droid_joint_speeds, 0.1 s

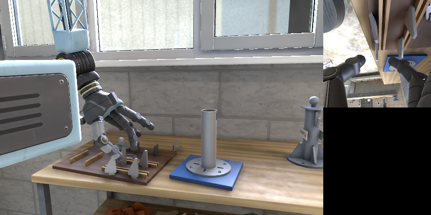R joints -37 44 0 124 -55 36 80, 522 175 98, 16 -48 -86, 98 17 9, 50, tips 0 -38 176, 30 125 157, 0 35 178, -30 124 157. Torso joints 542. Camera 28 -321 340, 79 58 -18, 59 -81 -2

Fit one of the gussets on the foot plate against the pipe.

[0.00, 0.02, -0.01, -0.01, -0.01, -0.01, 0.00, 0.73, 0.000, 0.014, 0.000, 0.000, 0.000, 0.000, 0.000, -0.014, 0.000, 0.000, 0.000, 0.000, 0.000]
